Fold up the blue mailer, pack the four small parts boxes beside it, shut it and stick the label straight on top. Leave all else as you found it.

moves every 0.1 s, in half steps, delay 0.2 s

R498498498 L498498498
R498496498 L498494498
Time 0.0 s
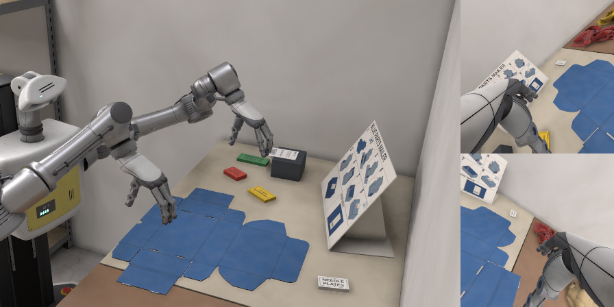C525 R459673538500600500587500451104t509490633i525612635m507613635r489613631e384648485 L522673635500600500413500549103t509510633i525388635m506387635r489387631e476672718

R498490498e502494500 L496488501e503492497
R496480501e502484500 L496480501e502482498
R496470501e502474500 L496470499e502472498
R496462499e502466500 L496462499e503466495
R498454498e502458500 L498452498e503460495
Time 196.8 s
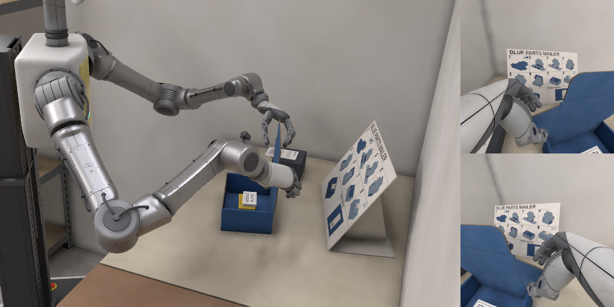C525 R542681588504576564600501494044t514521634i525581635m507581635r489582631e441673516 L547680665496577436400500506044t514479634i525419635m506419635r489418632e448673736

R497496501
hold
hold
R496496500 L496498503
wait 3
Rt501504500i500497500m500496500r500497500 Lt500497500i500503500m500504500r500504500
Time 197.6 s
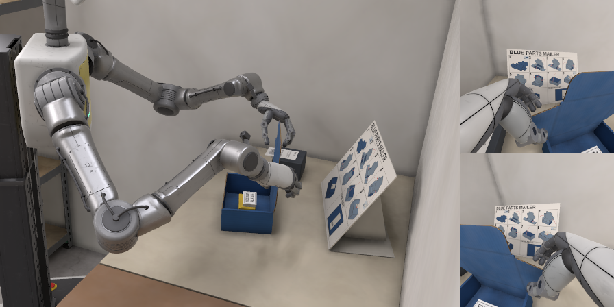C525 R542680588504576564600501494044t514521634i525581635m507581635r489582631e441673515 L547680666496577436400500506044t514479634i525419635m506419635r489418632e448673736

Rt501505500i500495500m500495500r500495500 Lt501495500i500504500m500505500r500505500
Rt501505500m500495500 Li500504500m500505500r500505500
Rt501504500i500495500m500495500r499495500 Lt501496500i500504500m500505500r500505500
Rt501504500i500495500m500495500r499495500 Lt501497500i500504500m500505500r500505500
Rt501504500m500495500r500495500 Lt501497500i500504500m500505500r500506500
Rt501504500i500495500m500495500r500495500 Lt501496500i500504500m500505500r500506500
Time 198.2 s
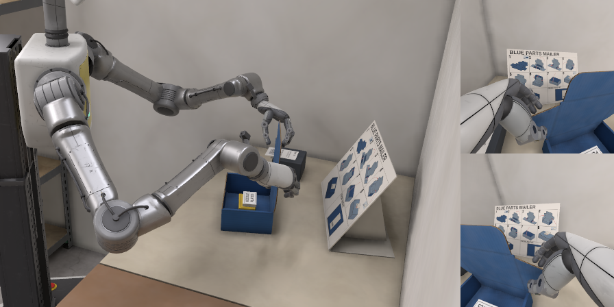C525 R542680588504576564600501494030t515527634i525574635m507573635r488575631e441673515 L547680666496577436400500506031t515474634i525425635m506426635r489426632e448673736

Rt501504500i500495500m500495500r500495500 Li500504500m500505500r500506500
Rt501504500i500495500m500495500r500495500 Lt501496500i500504500m500505500r500506500
Rt501504500i500495500m500495500r500495500 Lt501496500i500504500m500505500r500506500
Rt501504500i500495500m500495500r500495500 Li500504500m500505500r500506500
Rt501504500i500495500m500495500r500495500 Lt501496500i500504500m500505500r500506500
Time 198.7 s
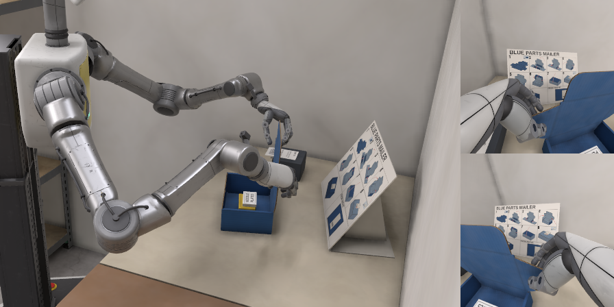C525 R542680588504576564600501494018t516532634i525567635m507566636r489568631e441673515 L547680666496577436400500506020t515469634i525431635m506433636r489435632e448673736

Rt501504500i500495500m500494500r500495500 Lt501496500i500505500m500505500r500506500
Rt501504500i500495500m500494500r500495500 Lt501496500i500505500m500506500r500506500
Rt501504500i500495500m500494500r500495500 Lt501496500i500505500m500506500
Rt501504501i500495500r500495500 Lt501496500i500505500
Rt501504500m500499499r500496500 Lt501496500i500505500
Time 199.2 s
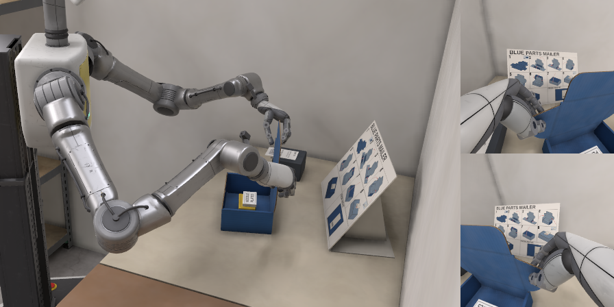C525 R542680588504576564600501494004t517538634i525560636m507558636r489560631e441673515 L547680666496577436400500506007t516463634i525438635m506441636r489444632e448673736

Rt501507497i499496498m500497498r500495500 Lt500501500i500505500
Rt502522490i497488494m499492496r500495500 Lt501492497i499504498m500503498r500502499
Rt504535481i496481490m499488494r500494497 Lt502477491i497510495m500508496r500505498
Rt505538479i496480489m499488493r500492496 Lt505464482i496517490m499512493r500506497
Rt505538479i496479489 Lt505463480i496519489m499512493r500506497
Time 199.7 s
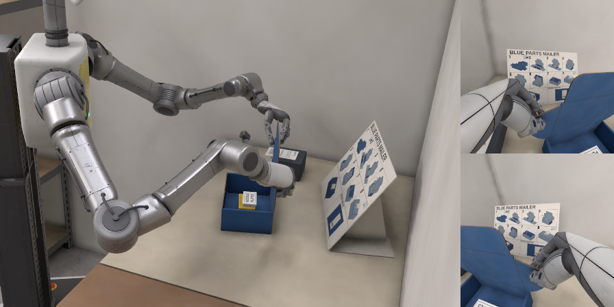C525 R542680588504576564600501494000t517541634i524555635m506555635r488555632e441673515 L547680666496577436400500506000t517461634i525444635m506445635r489445632e448673736

Rt504537480m499488494r501495498 Lt504464481i497520490m499513493r500506497
Rt504537480r501495498 Lt504464481i496519490
Rt504537480 Lt504464481
Rt504537480r500494497 Lt504464481
Rt504537480 Lt504464481
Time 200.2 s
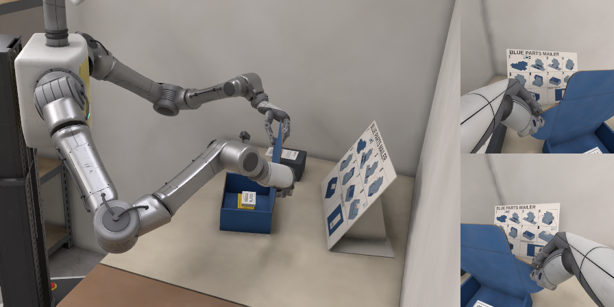C525 R542680588504576564600501494000t517542633i525555635m507555635r489554632e441673515 L547680666496577436400500506000t517458633i525445634m508446635r489446631e448673736

Rt504537480i495480490 Lt504464481
Rt504537480 Lt504464481
Rt504537480 Lt504464481
Rt504537480 Lt504464481
Rt504537480 Lt504464481
Rt504537480 Lt504464481
Rt504537480 Lt504464481
Rt504537480 Lt504464481
Rt504537480 Lt504464481
R492498503498508499500t504537480 L492498503500492500500t504464481
R485498504498524499500t504537480r501493497 L486498502500478500500t504464481
R478498505500534500500t504537480 L478498500500466500500t504464481
R477498507500538500500t504537480 L474498499500462500500t503464481i495518491e476536484
R476498508500538500500t504537480 L475498497498462499500t503464481e479534479
